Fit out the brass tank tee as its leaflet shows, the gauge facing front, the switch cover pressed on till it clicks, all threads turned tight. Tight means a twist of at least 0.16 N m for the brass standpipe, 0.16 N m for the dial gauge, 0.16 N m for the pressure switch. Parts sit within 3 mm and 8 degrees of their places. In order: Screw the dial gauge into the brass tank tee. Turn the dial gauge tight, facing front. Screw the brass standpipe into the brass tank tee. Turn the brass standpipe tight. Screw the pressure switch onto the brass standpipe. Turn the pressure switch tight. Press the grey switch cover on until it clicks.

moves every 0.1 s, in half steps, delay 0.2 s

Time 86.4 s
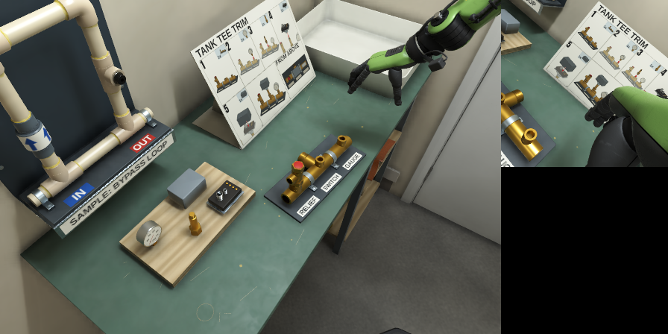C550 R577647432500600500410500544096t515488623i521606624m504606625r487607622e643541412

hold
R497496498508504503500
R496486495517512507500
R495474494522524513500
R497464493523536519500
R499458492519544526500
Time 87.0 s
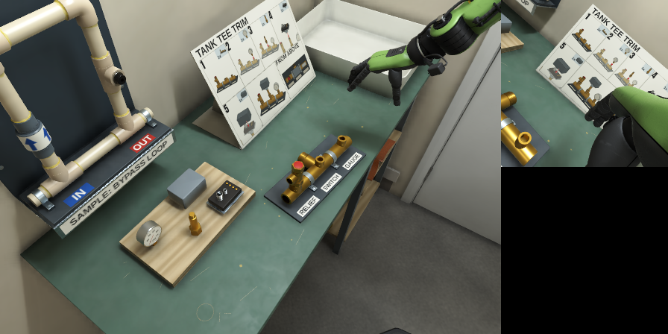C550 R577645432497600508413493549096t515488623i521606624m504606625r487607622e645542412

R495454489514550529500
R494456491517530514500
R493462495523496485500
R491468496528472464500
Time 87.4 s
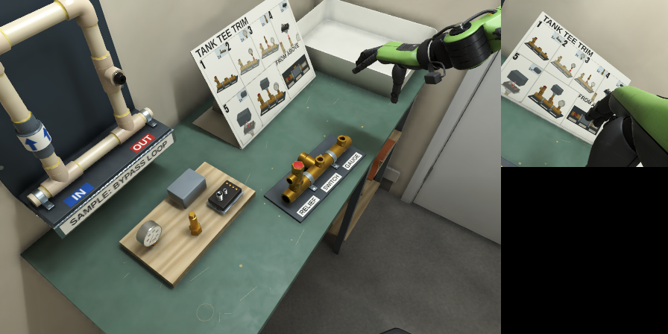C550 R575636431485596523436473572096t515488623i521606624m504606625r487607622e661555406

R483478490529464456500
R474468481526470470500
R466442471521480491500
R469430471511498515500
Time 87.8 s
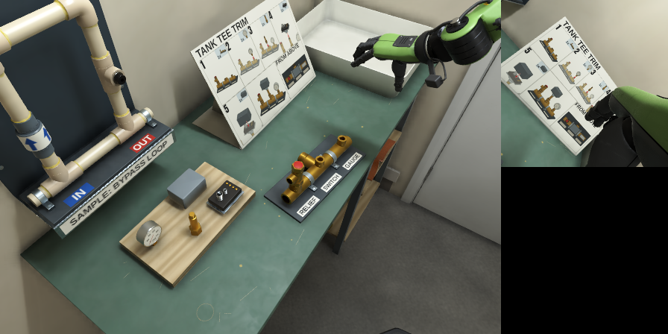C550 R574630430501592540418478553096t515488623i521606624m504606625r487607622e650543410

R476436478496512534500
R479452485485520546500
R476464485481522548500
R478474487483522542500
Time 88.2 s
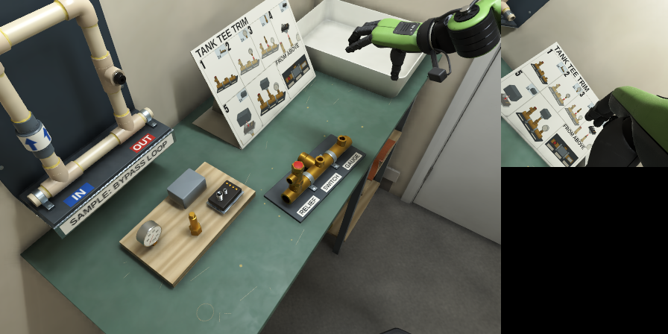C550 R567617425490589544422465552096t515488623i521606624m504606625r487607622e651542410

R479482488486520534500
R484490488489514522500
R490494493495506511500
hold
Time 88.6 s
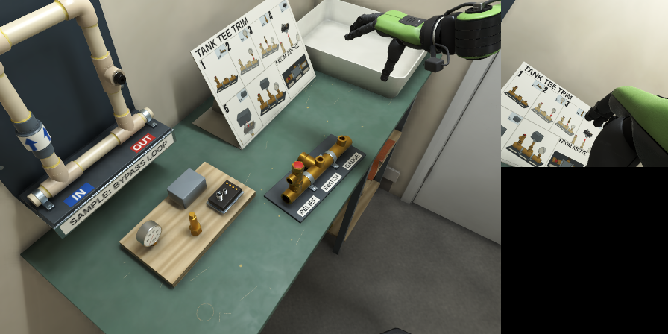C550 R563612423472589537442454567096t515488623i521606624m504606625r487607622e663567403

hold
R499500502
hold
hold
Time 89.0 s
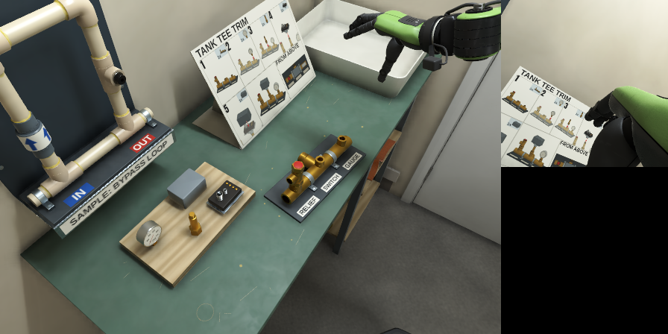C550 R562612422470588536444453569096t515488623i521606624m504606625r487607622e664572401

Rr500498500
Ri501500500m501500500r500475500
Ri502500500m502500500r501445484
Rr502440459
Ri502500500r502460446
Rr502487463
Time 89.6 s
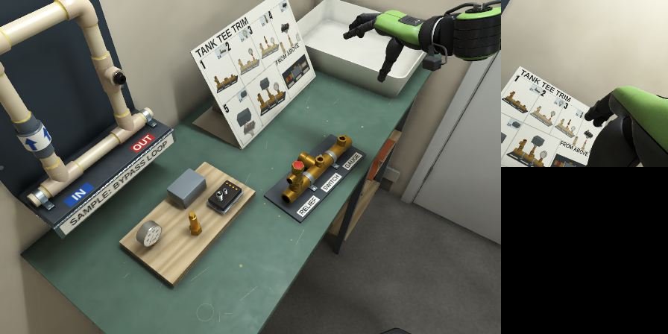C550 R562612422470588536444453569096t515488623i522605624m505606625r488580621e664572401

Rr501498483
Rr500500495
B500500501
Rr500500498 B501500506
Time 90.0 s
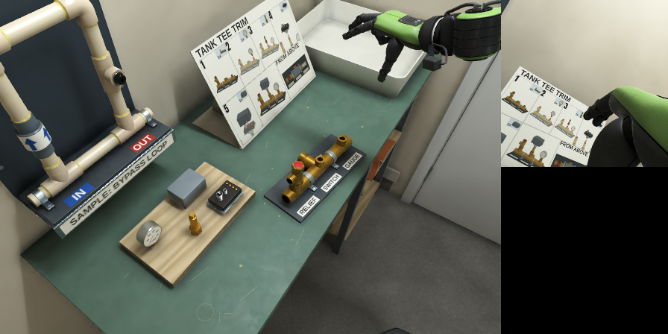C550 R562612422470588536444453569096t515488623i524605624m506606625r490541569e664572401

B502500517
B503500529
B504500541
R496500499 B505500551
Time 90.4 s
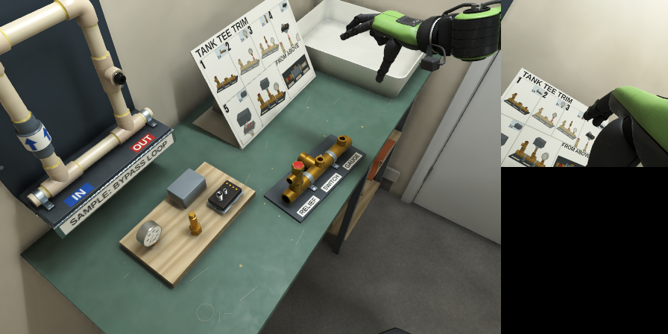C550 R559612421469588536443453567096t515488623i524605624m506606625r490540566e661572402

R497500498 B506500560
B507500567
B508501573
R497500498 B508501579
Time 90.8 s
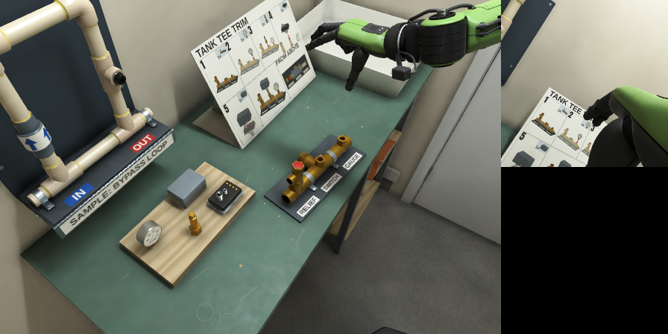C550 R539612412465588531434453559096t515488623i524605624m506606625r490540566e643573407

B508501582
B509501583
B509501583
B509501581
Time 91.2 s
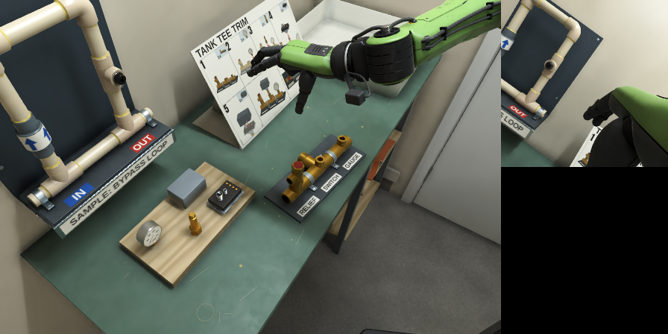C550 R509612391459588523423453543096t515488623i524605624m506606625r490540566e612575409

B508501577
B507501571
B507501565
R503498500 B506500557
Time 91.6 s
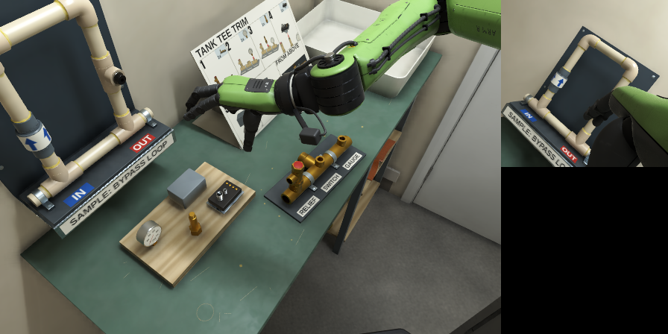C550 R484612363455588513415453524096t515488623i524605624m506606625r490540566e580575404

B505500547
B503500537
R502498501 B503500526
B502500514
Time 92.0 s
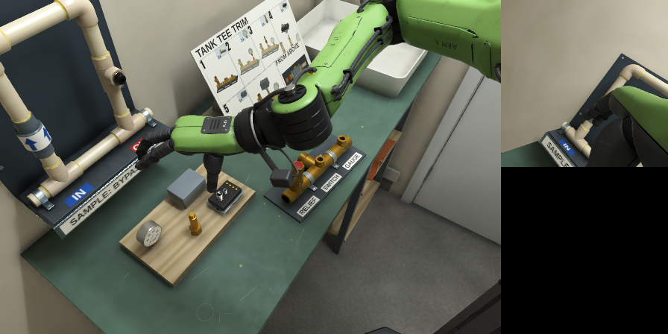C550 R470612340453588505412453509096t515488623i524605624m506606625r490540566e558574396

R500498503
R500500503
hold
hold
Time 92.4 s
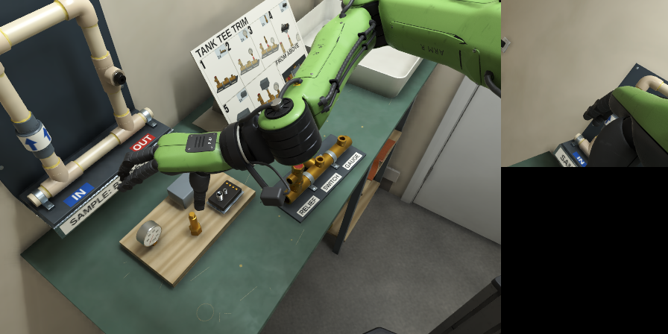C550 R467612332453588502412453505096t515488623i524605624m506606625r490540566e551573393

hold
hold
R487504511494512501500t500508501i500489501m500492500
R474508523489524502500t500512501i500485501m500488500
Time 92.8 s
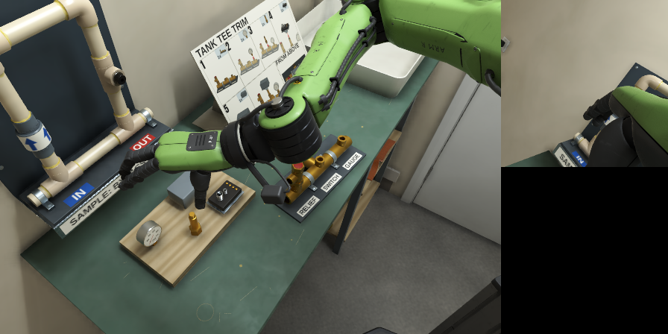C550 R467612333453588502412453505096t515488623i524605624m506606625r490540566e551572394

R459522537486536500500t500512501i500486500m500488500
R446534545482544494500t500512500i500489500m500488500
R441550544480550486500t500513500i500488500m500488500
R442562540483550478500t500513500i500487500m500488500
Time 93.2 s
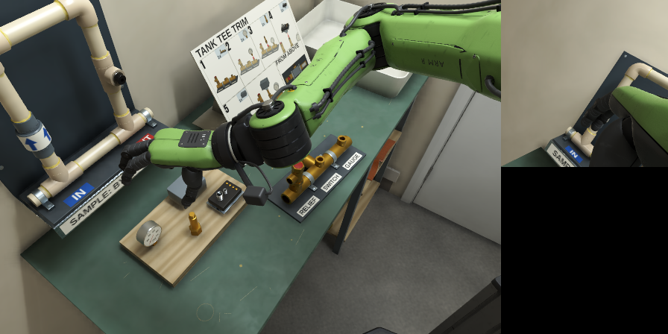C550 R462614338453588504414454521080t515499624i524591625m506596625r490540566e553586389

R444574537485546470500t500512500i500495500m500488500
R449582537487542466500t500504500i500495500m500495500
R454588534488536462500t500503500i500498500m500495500
R462590529489528463500t500498500i500499500m501500500
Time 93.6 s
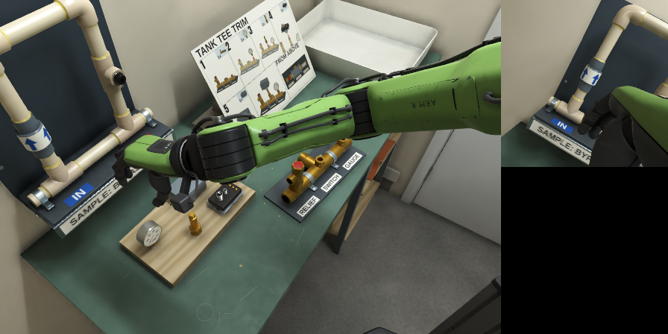C550 R451627346468595506422471555052t515513624i524578625m506581625r490540566e547608369

R473586520492518470500t500509499i499496499m500494499r500500499
R484578516495510477500t500502500i500499500m500498500r500500501
R493562510498500486500t500509499i500495500m500495499r500500499
R498546506501494496500t500498500i500501500m500501500r500500501
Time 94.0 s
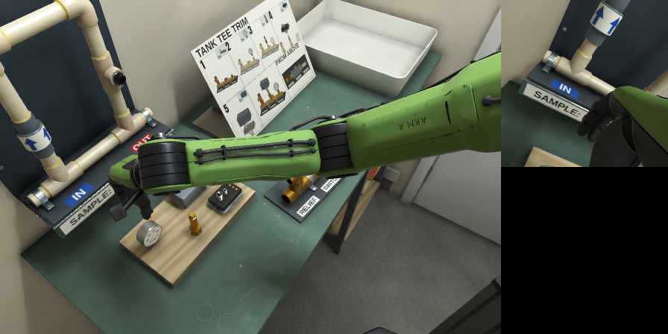C550 R444646350494600501430495571046t515516624i524576625m506577625r490540566e535612353

R502526504
Ri500503500
hold
hold
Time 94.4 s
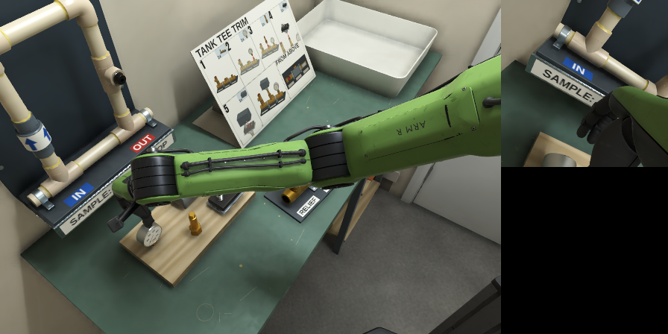C550 R443656351501600500429500570040t515519624i523574625m506575625r490540566e534613349

hold
hold
R499524502500496500500t500503500i500499500m500499500r500500499
R498550503500490500500t501512498i500495499m500495499r500500498
R500570503500486500500t500505500i500498500m500498500r500500499
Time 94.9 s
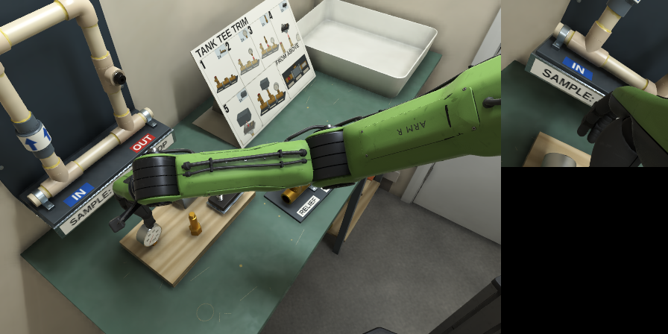C550 R443656352500600500429500570043t515518624i524576625m506576625r490540567e534613350

R500572503500484500500t501512498i500494499m500494499r500500498
R502564501500486500500t499499501i500497501m500497501r500500501
R500546500499488502500t500504500i500498500m500498500r500500501
R500524500t501513497i499493499m500493498r500500498
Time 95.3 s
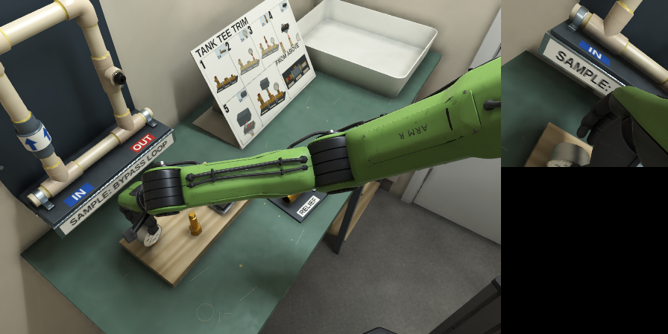C550 R443669352501600500423501564032t516526623i524572625m506572624r490540565e536615348

Rt500501500i500499500m500499500r500500501
R500498500500500500500t499494501r500500501
Rt499497501m500501501
Rt501513497i499494499m500494499r500500498
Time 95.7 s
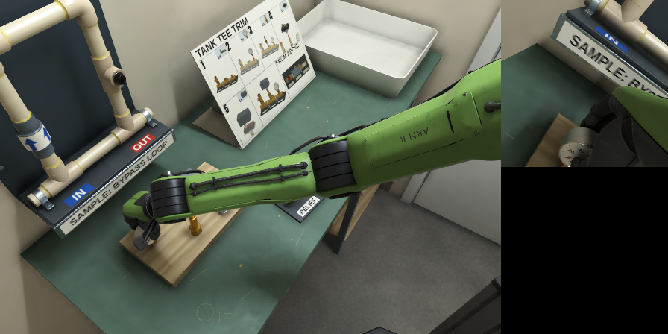C550 R443675352500600500420500560020t516532623i523568625m506567624r490540564e536615347

Rt503527491i499488497m500489496r500500497
Rt503528489i499486496m500487495r500500497
Ri499485496m499486495r500500497
Rr500500497
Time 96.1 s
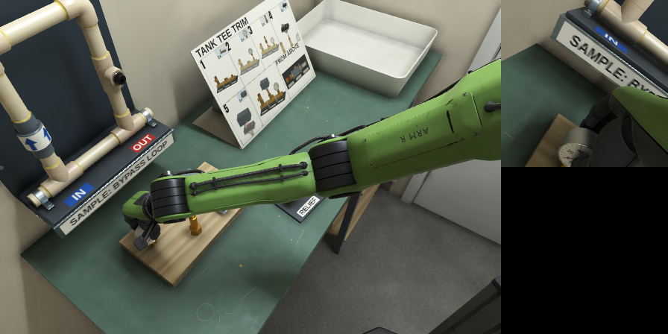C550 R443675352500600500420500560018t516533623i523567625m506566625r490540564e536615347

Rt502524490
Rr500500497
Ri498486495
R501498498
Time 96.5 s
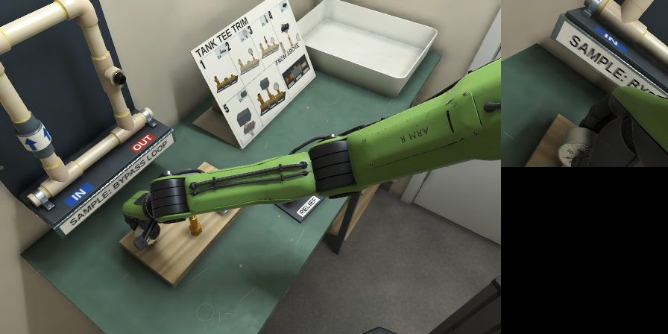C550 R443675352500600500420500560017t516533623i524566625m506566625r490540561e536615347

R501480498500504500500r500501498
R500458500500510500500
R498432499500516500500
R500412497502518501500r500501499
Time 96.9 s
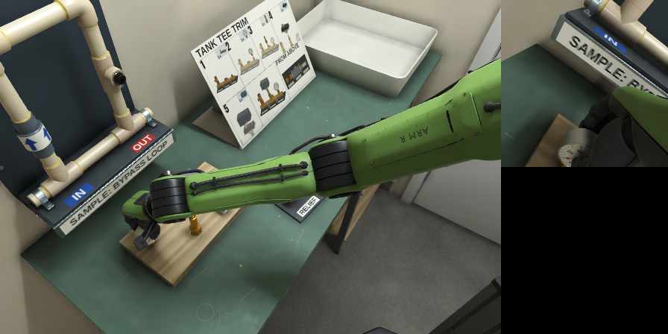C550 R443674352500600500420500560017t515533623i524565625m506565625r490540558e536615347

R502392484503506507500
R506386467505492513500
R512400449509470521500r500501499
R518420434511454525500
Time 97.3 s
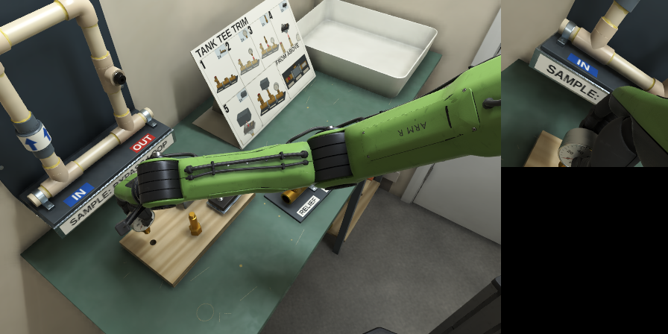C550 R443657351498600501426498567017t515533623i524565625m506565625r490542557e535613350

R520438423515444528500
R519446418514442529500
R519454411511442530500
R521458405510444531500
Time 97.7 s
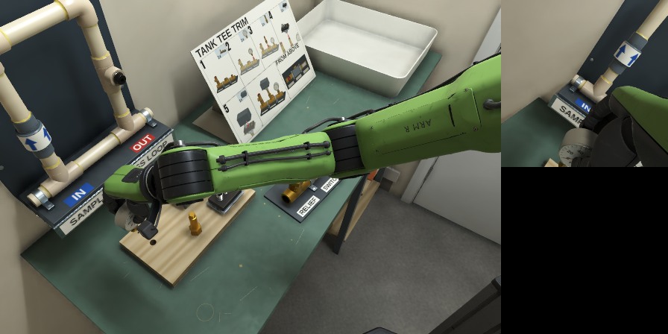C550 R445639339480598506412479544017t515533623i524565625m506565625r490543556e543614356

R522464400507446532500
R525470400504450532500
R523478406501458530500
R521486419498468523500
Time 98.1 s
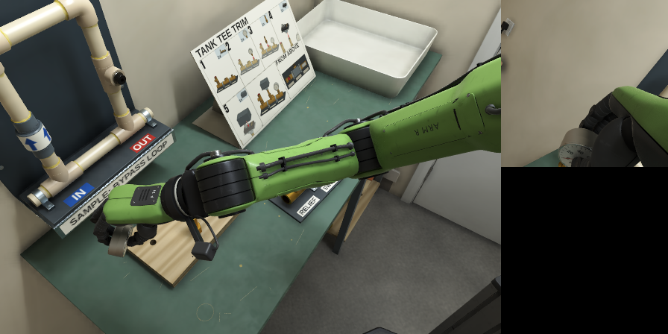C550 R448629321457590501410457505017t515533623i524565625m506565625r490543556e551617358

R513494450497482515500
hold
R502502497
hold
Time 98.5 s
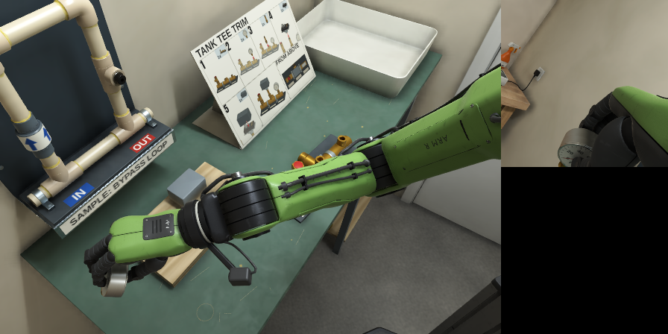C550 R451625305444582490419443485017t515533623i524565625m506565625r490543556e557622352

hold
B497500494
B492500484
B486500472
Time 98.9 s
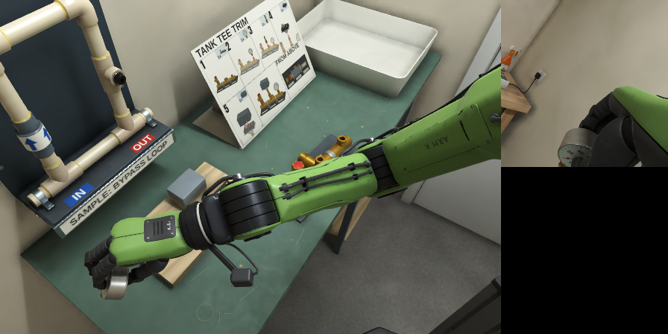C550 R451625305444582489420443485017t515533623i524565625m506565625r490543556e557623352

R505496506 B480501460
B474501449
R505498503 B470502440
B466502433
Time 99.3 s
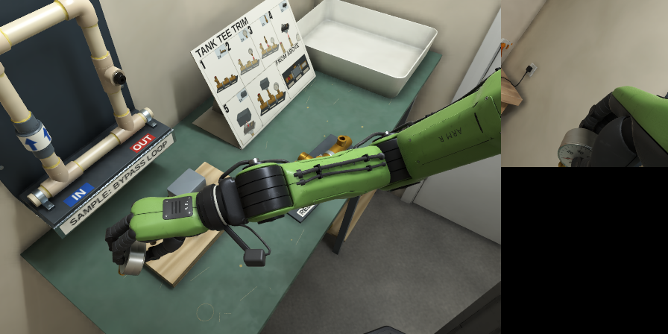C550 R458625317443582493419443491017t515533623i524565625m506565625r490543556e567622358

R502498501 B463503427
B460503423
B459503419
B458503418
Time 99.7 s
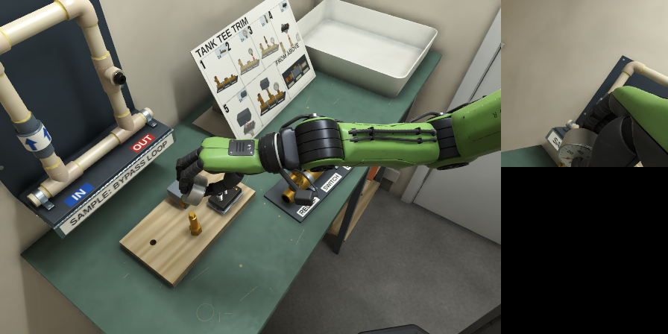C550 R480626349443582504418443506017t515533623i524565625m506565625r490543556e595622369

R501498498 B458503418
B459503421
B462503425
B465503430
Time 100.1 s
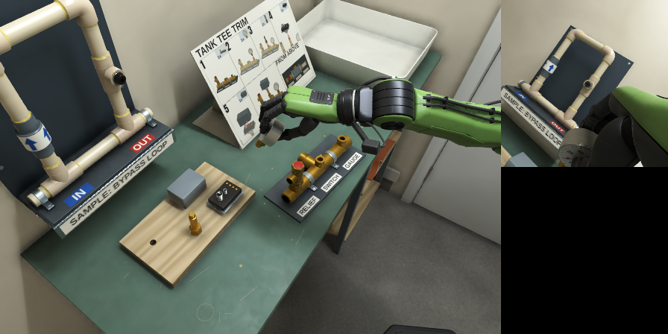C550 R516625383445582517422443525017t515533623i524565625m506565625r490543556e632622374

B468502438
B472502448
R497498498 B478501457
R495500497 B483501467
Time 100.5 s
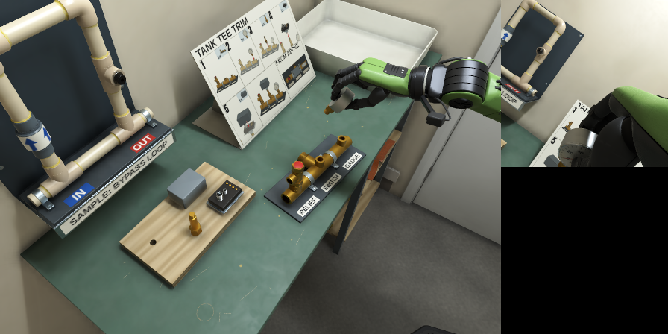C550 R553625404450582528429442541017t515533623i524565625m506565625r490543556e665622372

B489501479
B495501490
R493500500
hold
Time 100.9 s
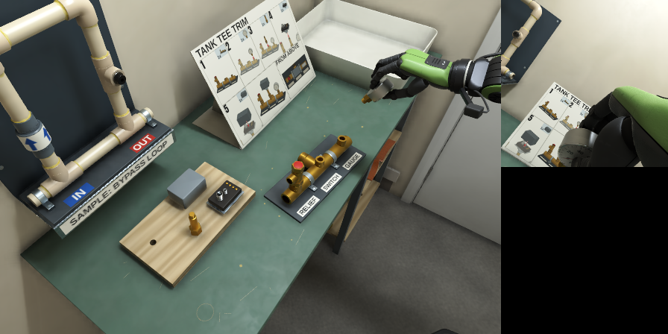C550 R572625411453582533433442547017t515533623i524565625m506565625r490543556e680622368

hold
hold
R504498498
hold
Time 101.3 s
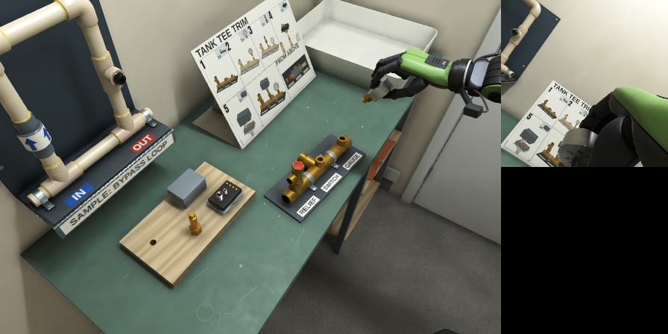C550 R572626411453582533433443548017t515533623i524565625m506565625r490543556e680623368

hold
hold
R487514515493510493500 B500500500
R474530530483518483500
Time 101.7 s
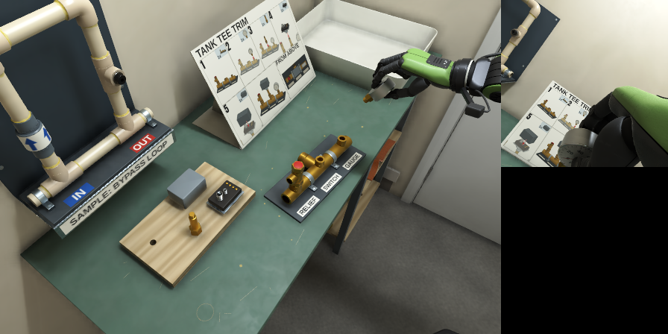C550 R572625411453582533433443548017t515533623i524565625m506565625r490543556e680623368

R458552541474524471500
R453570545468526462500
R455580539465524460500
R464582531465518463500
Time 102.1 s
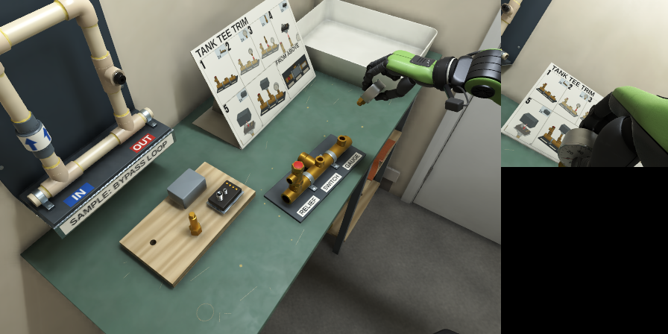C550 R568632416466590528434456560017t515533623i524565625m506565625r490543556e668624366

R479578519474512471500
R489570512484506481500
R497556505491502491500
R500540503
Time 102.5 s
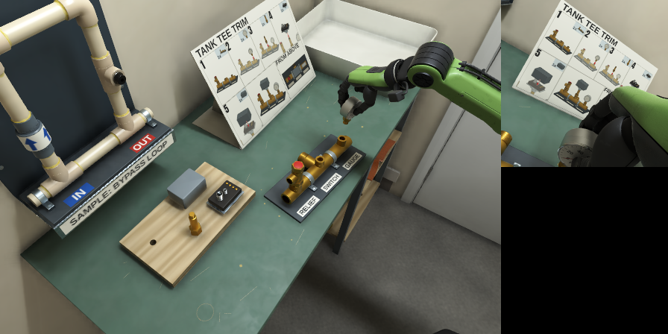C550 R561649422493599508436489576017t515533623i524565625m506565625r490543556e646620367

R502522501
R502508501502498501500
hold
hold
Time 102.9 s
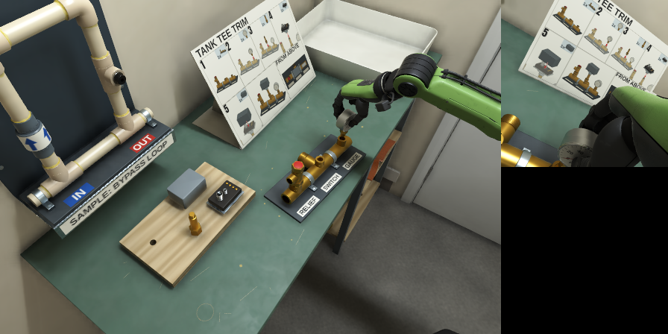C550 R561659422497600504436495577017t515533623i524565625m506565625r490543556e643619366

hold
R501504498
R501508498
R500512500
R500510500
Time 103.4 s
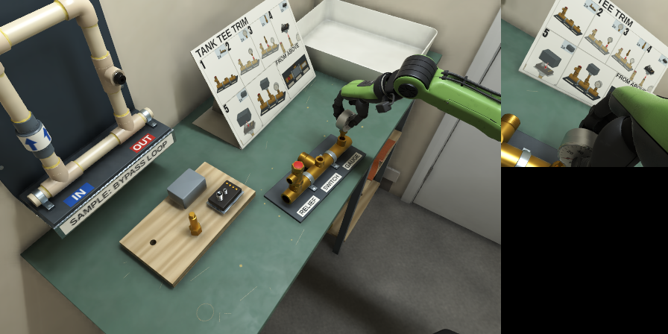C550 R561659423497600505436494576017t515533623i524565625m506565625r490543556e644619366

R500508500
R501508498
R500508500
R500508500
